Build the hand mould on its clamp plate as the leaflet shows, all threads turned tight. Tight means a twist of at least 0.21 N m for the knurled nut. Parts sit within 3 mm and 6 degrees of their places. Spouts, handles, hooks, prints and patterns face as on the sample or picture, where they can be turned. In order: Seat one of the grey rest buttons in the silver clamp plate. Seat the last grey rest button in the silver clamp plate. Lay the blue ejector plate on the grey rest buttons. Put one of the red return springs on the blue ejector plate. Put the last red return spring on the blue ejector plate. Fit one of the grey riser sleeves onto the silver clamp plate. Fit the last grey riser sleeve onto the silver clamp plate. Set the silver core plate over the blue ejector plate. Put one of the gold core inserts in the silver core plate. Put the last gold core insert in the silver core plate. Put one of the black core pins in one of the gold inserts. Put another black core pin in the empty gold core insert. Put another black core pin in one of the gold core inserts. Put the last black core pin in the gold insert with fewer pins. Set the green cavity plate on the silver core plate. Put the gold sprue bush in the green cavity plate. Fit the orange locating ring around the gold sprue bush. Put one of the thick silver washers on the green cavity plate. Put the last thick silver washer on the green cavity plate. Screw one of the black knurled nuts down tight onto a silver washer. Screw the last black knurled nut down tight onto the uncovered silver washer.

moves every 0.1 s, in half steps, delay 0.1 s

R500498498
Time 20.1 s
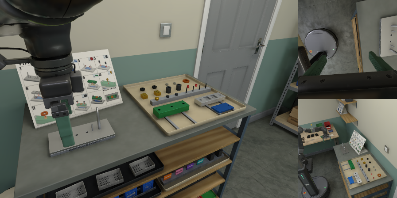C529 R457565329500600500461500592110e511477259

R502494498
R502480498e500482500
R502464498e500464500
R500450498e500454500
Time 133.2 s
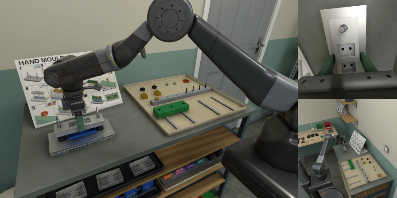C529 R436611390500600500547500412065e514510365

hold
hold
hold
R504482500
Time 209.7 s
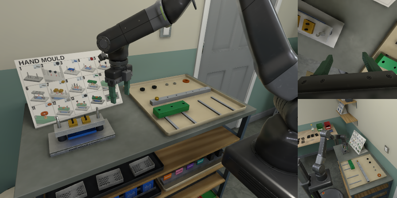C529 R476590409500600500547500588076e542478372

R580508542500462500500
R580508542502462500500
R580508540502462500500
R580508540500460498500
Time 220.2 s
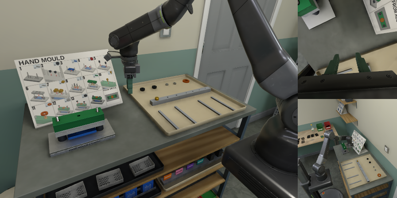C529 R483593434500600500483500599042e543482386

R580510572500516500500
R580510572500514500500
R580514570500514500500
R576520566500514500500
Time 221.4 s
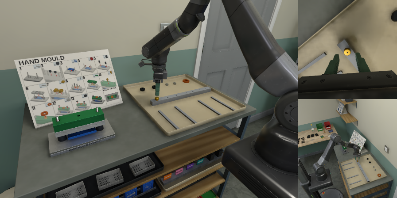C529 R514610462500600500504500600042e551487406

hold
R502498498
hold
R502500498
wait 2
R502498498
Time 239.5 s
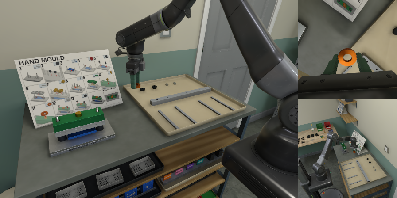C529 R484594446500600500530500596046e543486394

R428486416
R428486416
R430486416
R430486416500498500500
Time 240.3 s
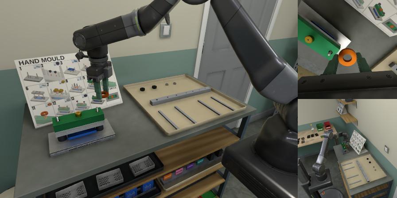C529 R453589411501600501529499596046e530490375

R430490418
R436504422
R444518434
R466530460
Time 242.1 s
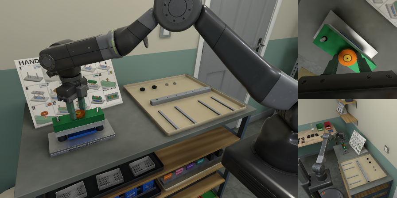C529 R436599391501600500529499596046e517504364

hold
R502500500500500500500
hold
R502498498
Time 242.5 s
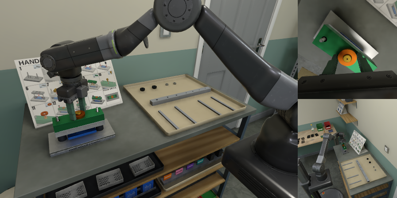C529 R436600391500600500529500596057e517504364

hold
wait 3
R504498500
R506498502
hold
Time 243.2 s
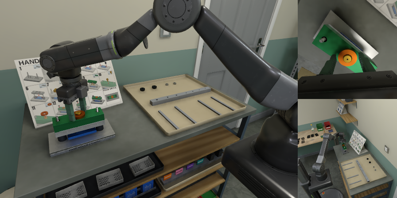C529 R436600391500600500529500596058e517504364

hold
R504498498
hold
R504496498
R502482500
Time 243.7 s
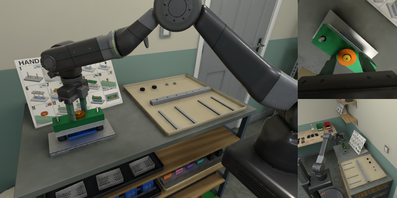C529 R436600391500600500529500596058e517504364

R504464502
R512442512
R524428528500498500485
R542448554500496500500
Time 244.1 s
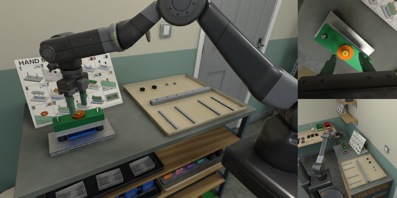C529 R437591393500600500529500596058e519501365

R560484576500496500500
R568508588500496500500
R568510590500496500500
R568510588500494500500
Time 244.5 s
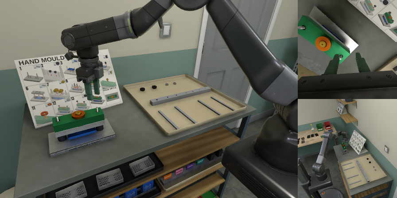C529 R449588409500600500526500597043e526493372

R568510588
R568510588502496500500
R568510590502494500500
R568510590500494500500
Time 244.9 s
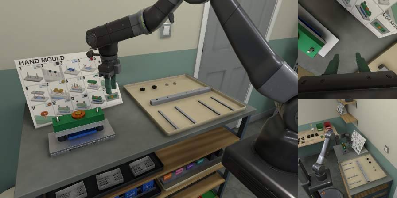C529 R463590428500600500522500598043e532490382

R568512590500496500500
R568512588500496500500
R568512588502496500500
R568510588502496500500
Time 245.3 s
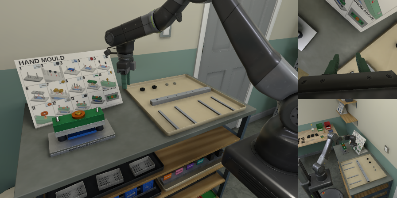C529 R477593447500600499518501598043e538490392

R568510588500494500500
R566510588500494500500
R568512590
R568510590502496500500
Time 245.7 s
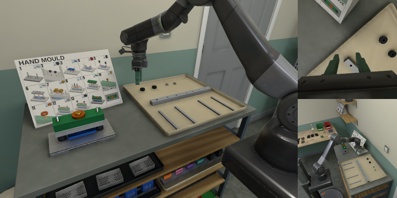C529 R491596466500600499515501599043e543491403

R568510588502494500500
R568510588500494500500
R566510588500496500500
R566512590500496500500
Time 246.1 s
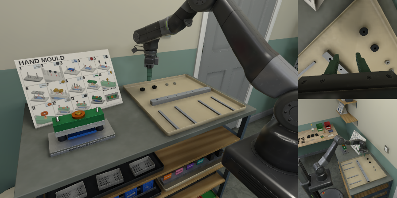C529 R505599486500600499511501599043e548496414

R568512588502496500500
R568512588502496500500
R568510588500494500500
R566512588500494500500
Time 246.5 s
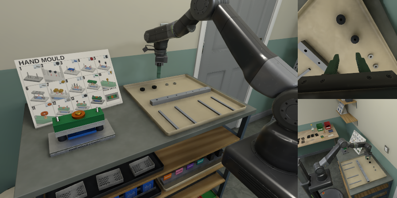C529 R519601505500600500508501600043e554503426

R564520586502496500500
R556540572
R544560556502498500500
R524562532
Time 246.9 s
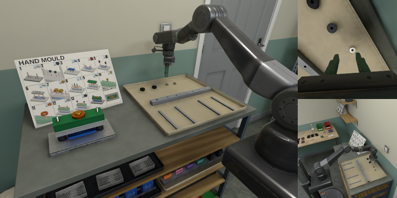C529 R532608522500600500505500600043e559515438

R510546512500498500500
R502522500
hold
R500500498
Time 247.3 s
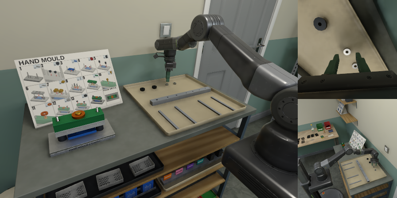C529 R534617525500600499504501600043e560524442

hold
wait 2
R500498496
hold
hold
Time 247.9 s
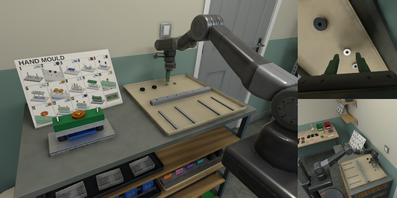C529 R534617525500600499504501600043e560524442

R500498498
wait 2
R500508498
R500518498502500498500
R498528498
R498534498
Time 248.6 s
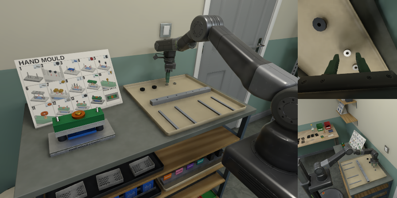C529 R533619525500600500504500600043e559525442

R500530498
R502518498
R502506498
hold
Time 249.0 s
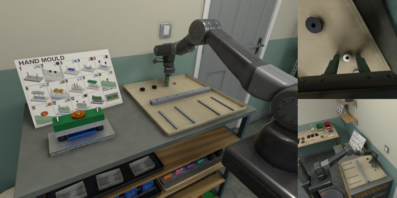C529 R533625525501600500504500600043e559528443

R500498498500500500460
R500498498500500500460
R500498498500500500460
hold
hold
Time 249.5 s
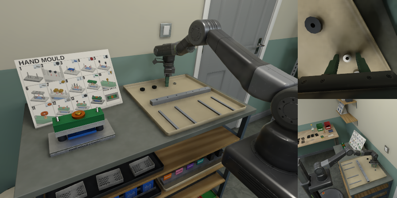C529 R533625525501600500504500600032e559529443

R502498498500500500478
hold
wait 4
R500482498
R498462496
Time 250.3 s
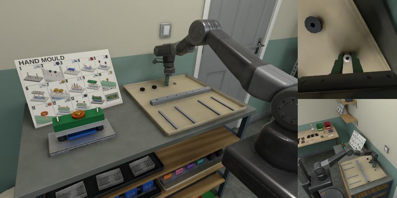C529 R533625525501600500504500600021e559529444

R492432486
R480414472
R462420448
R446444428
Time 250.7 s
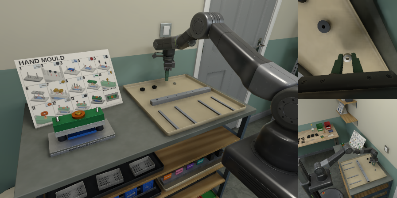C529 R531613522500600500504500600021e559520440

R434466416
R432478412
R432484410
R432484410
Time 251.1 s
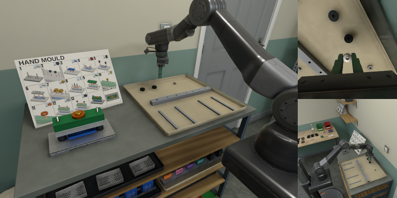C529 R518604506501600500504500600021e553507429

R430484410
R430486412
R432486412
R432486410
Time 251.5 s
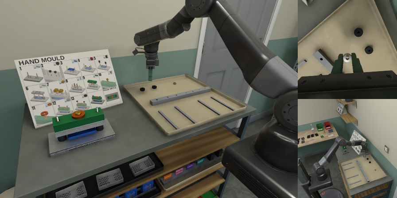C529 R503602487501600500504499600021e547500417

R432484410
R432484410
R432484412
R434484412
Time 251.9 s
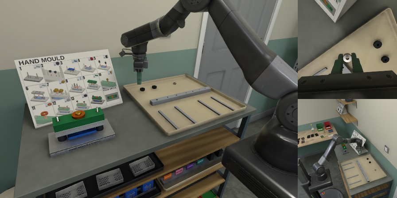C529 R488599468501600500504500600021e541495406

R434486412
R432486412
R432484410
R434484410
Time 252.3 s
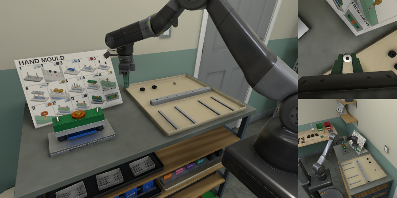C529 R473596449501600500504500600021e535494395

R432484412
R432486412
R434486412
R434484412500498502500
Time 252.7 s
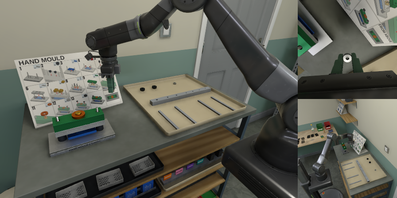C529 R458593430501600500504500600021e529495385

R432484412
R432484412
R434486412
R434484412
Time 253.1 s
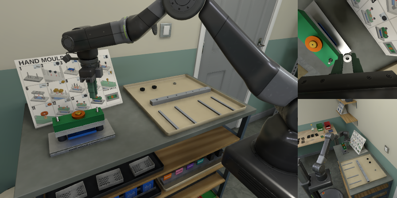C529 R443590412500600501503499600021e522500375

R434484412
R434486412
R436496416
R442508424
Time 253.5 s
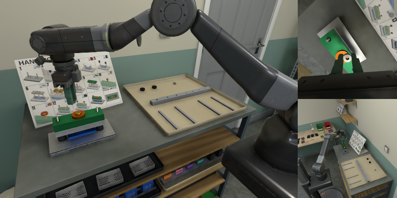C529 R429587393501600501503499600021e515508365

R464522450
R488530478
R500520498
hold
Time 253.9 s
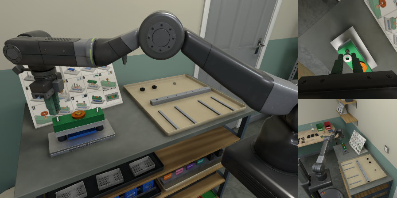C529 R420592382500600501503499600021e509519360

hold
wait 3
R506496500
hold
hold
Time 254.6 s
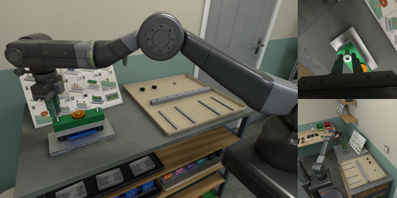C529 R420593382500600500503500600021e509519360

hold
R502506498500500498500
R500514498
R500522498
